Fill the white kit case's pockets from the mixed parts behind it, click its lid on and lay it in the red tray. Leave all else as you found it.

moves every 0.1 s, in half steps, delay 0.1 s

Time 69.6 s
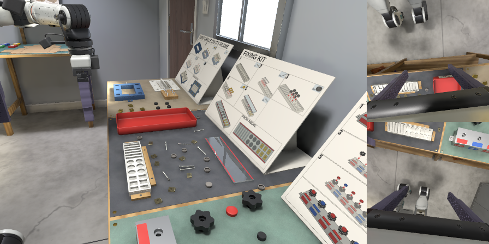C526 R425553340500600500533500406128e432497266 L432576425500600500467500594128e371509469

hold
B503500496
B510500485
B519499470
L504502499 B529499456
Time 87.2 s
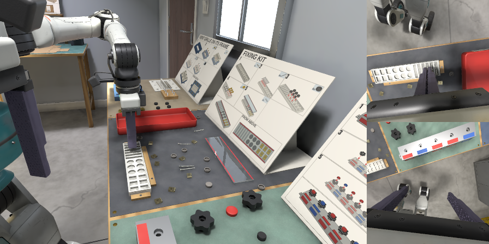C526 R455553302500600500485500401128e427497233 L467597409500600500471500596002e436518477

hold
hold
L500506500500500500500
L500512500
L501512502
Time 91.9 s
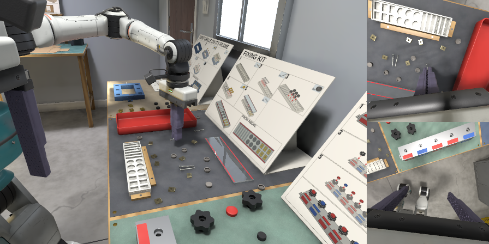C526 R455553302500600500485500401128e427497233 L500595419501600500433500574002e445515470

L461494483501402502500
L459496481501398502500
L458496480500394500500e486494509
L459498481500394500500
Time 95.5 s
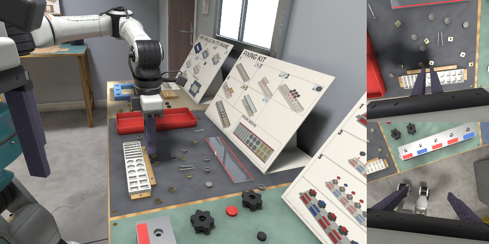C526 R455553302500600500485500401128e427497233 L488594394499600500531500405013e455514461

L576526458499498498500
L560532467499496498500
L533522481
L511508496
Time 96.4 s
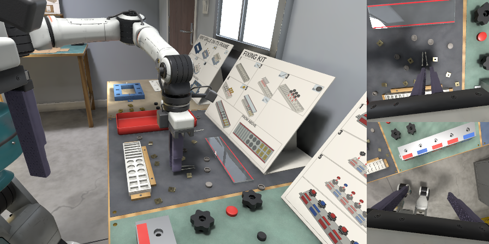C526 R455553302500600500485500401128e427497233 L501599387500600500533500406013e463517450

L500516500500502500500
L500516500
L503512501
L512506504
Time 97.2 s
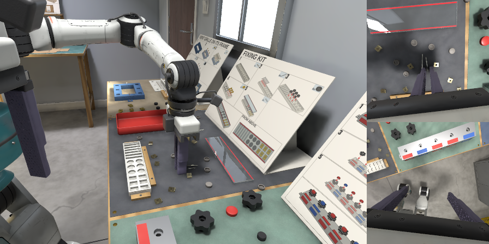C526 R455553302500600500485500401128e427497233 L506603389500600500532500405013e464519449

L517500504500500500487
hold
hold
hold
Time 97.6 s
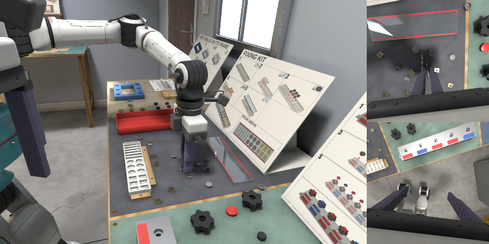C526 R455553302500600500485500401128e427497233 L508603390499600500532500405013e465519448

hold
hold
L501498502
L501486502
L500474500500502500500
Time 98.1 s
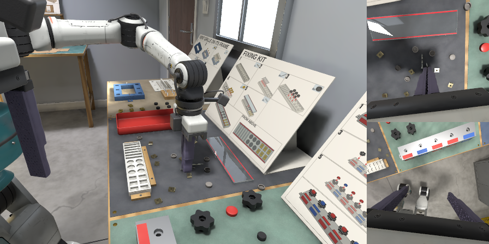C526 R455553302500600500485500401128e427497233 L508602390500600500532500405002e464519449

L492474501500518500500
L482482505500538500500
L477486507500554500500
L474486510500566500500e486490520
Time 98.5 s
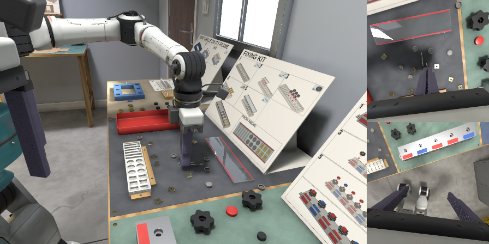C526 R455553302500600500485500401128e427497233 L507598390500600500518500402002e463517450

L467488510501578502500e483488523
L462490512501586502500e480492527
L460494513501594502500e481498524
L458492514498600501500e476496528
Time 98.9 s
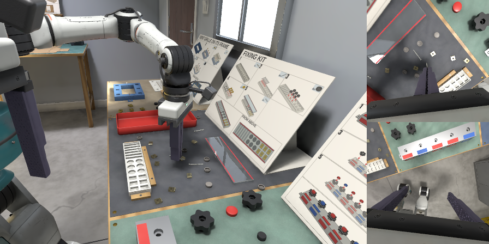C526 R455553302500600500485500401128e427497233 L499595393500600500454500411002e459515457

L456494514498606501500
L454496515501608502500
L454498515501610502500
L454500515500610500500
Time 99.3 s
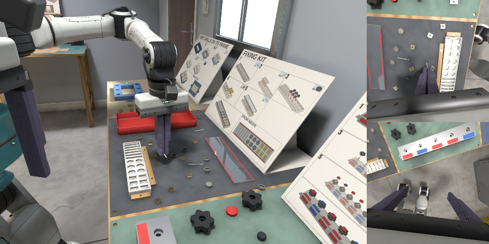C526 R455553302500600500485500401128e427497233 L489594396500600500404500472002e453515463

L454502515500606500500e476498522
L456502514501602502500e479496519
L460504513501598502500e479502519
L462508512501592502500e479504519
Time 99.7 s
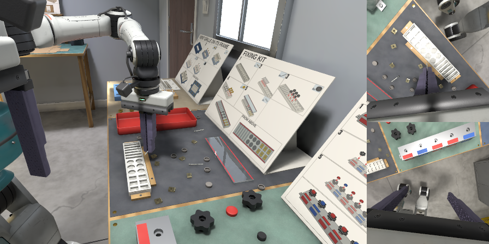C526 R455553302500600500485500401128e427497233 L479594400500600500413500549002e448515468

L466510511500582500500e482504513
L469510509500572500500e483502513
L475510507501560502500
L481512507501546502500
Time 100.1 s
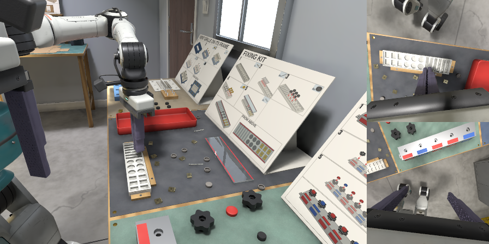C526 R455552302500600500485500401128e427496233 L472596402500600500455500590002e444516471

L489510504500526500500
hold
hold
hold
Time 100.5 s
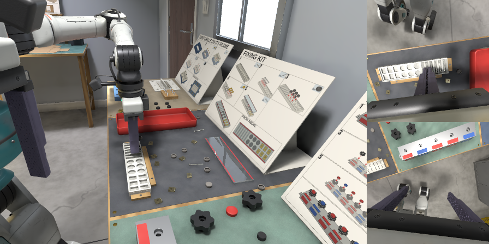C526 R455553302500600500485500401128e427496233 L470597403500600500471500596002e444517472

L500504500500500500500
L500510500
L500512500
L500510500500500500511
hold
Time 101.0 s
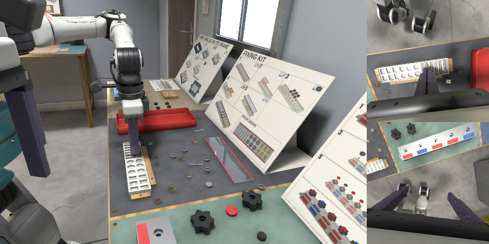C526 R455553302500600500485500401128e427496233 L470599403500600500471500596002e444518472

hold
hold
L500498500
L500486500
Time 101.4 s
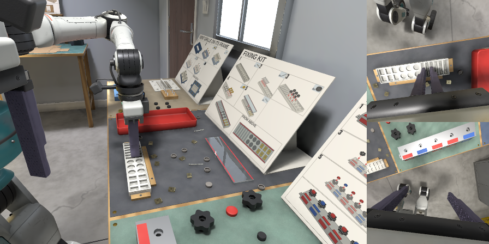C526 R455553302500600500485500401128e427496233 L470600403500600500471500596013e444518472

L504474499
L529470491500504500500
L559474486500506500500
L585486481500508500500
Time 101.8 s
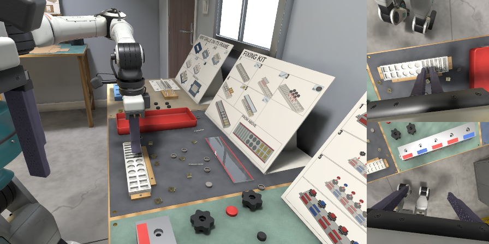C526 R455553302500600500485500401128e427496233 L474594402500600500473500596013e447516469

L602496474500510500500e551490455
L607508472500512500500e557494442
L608516474499512498500
L592526478499510498500
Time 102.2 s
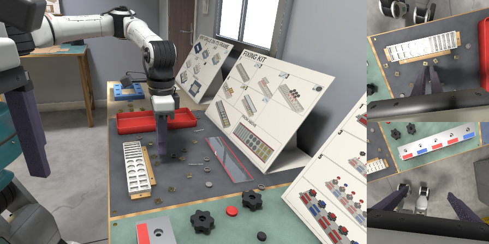C526 R455553302500600500485500401128e427497233 L496594396499600500480500598013e459515457

L570530482499508498500
L540522491
hold
hold
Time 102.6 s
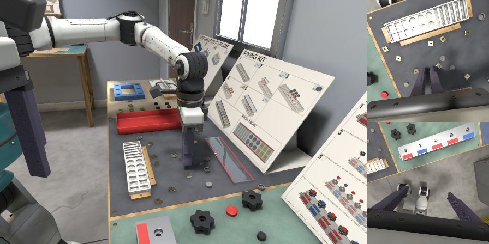C526 R455553302500600500485500401128e427497233 L509599393499600500485500599013e463518451

L500500500
L501498504
L504488522500496500500
L509480546500492500500
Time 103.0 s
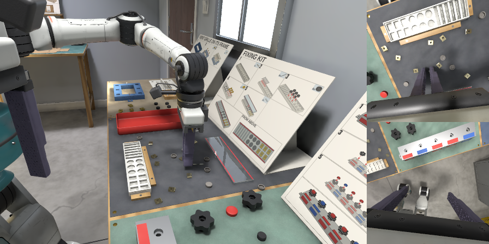C526 R455553302500600500485500401128e427497233 L509599394500600500484500599013e462517452

L513480568500488500500
L517484584500484500500
L520488597500482500500
L520494604502480499500e467494536
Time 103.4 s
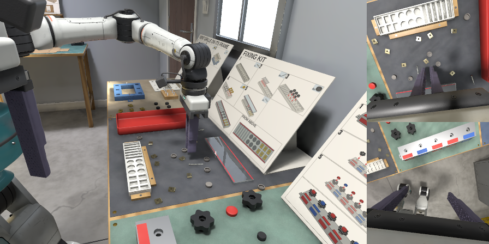C526 R455553302500600500485500401128e427497233 L512595409500600499474501597013e456517460

L521500606502480499500e471496530
L521504606500480500500e477502524
L519510600500480500500
L519514589502484499500
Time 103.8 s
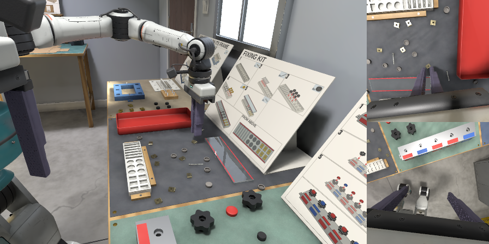C526 R455553302500600500485500401128e427497233 L517595433500600499460501592013e450517466

L515520573502486499500
L511522558502490499500
L506516532502494499500
hold
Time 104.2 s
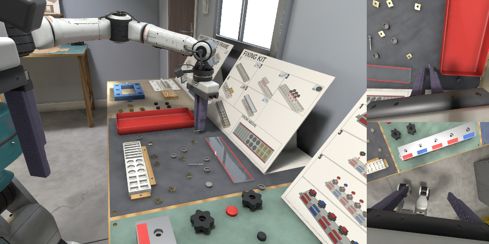C526 R455553302500600500485500401128e427497233 L520599447500600500452500587013e449519467

hold
hold
L500508500500498500500
L500516500
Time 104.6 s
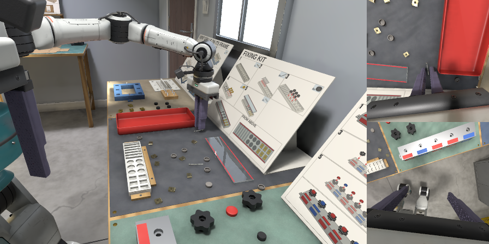C526 R455553302500600500485500401128e427497233 L520599448500600500451500587013e449519467

L500516500
L502512499500500500487
hold
hold
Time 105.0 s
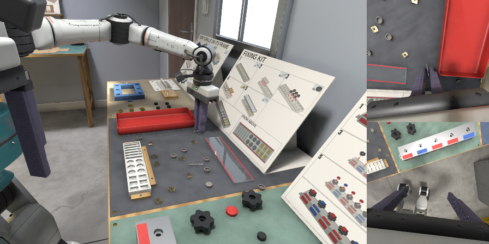C526 R455553302500600500485500401128e427497233 L521603447500600500450500587013e450520467

hold
L500498500
L500486500
L497474499500496500500
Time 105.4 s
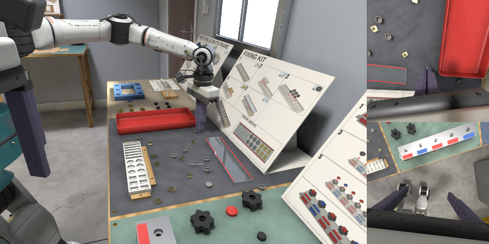C526 R455553302500600500485500401128e427497233 L520602447500600500450500587002e449520467

L490472491500482500500
L480478480500466500500
L470482471500452500500
L462484463498440501500
